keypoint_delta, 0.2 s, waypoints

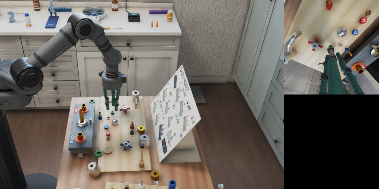R -117 1032 1256, -1 100 -1, -9 -1 -100, 34. Base. Camera 1093, 2 60 80, 100 -4 0

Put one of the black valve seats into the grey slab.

R499505500502500501502500501 B500500500
